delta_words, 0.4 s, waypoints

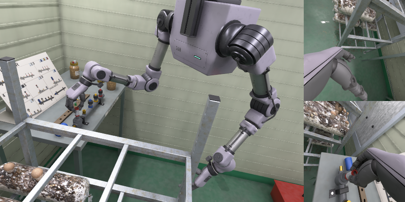R -315 552 833, -3 100 3, -70 0 -71, 13, tips 15 31 124, 21 59 125, 5 60 125, -12 43 57, -28 39 52. L 273 788 686, -68 44 58, 21 -64 74, 96, tips 15 12 123, 26 -105 124, 5 -106 125, -16 -106 122, -40 -102 103. Base. Camera 1546, 6 48 88, 99 -13 0

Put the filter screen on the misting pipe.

R right 2 down 3 near 2 tipaway 1 tipleft 2 close 13t500507498i500498499m500495498r500500499l500500500 L right 0i500500500m500500500 B500500500
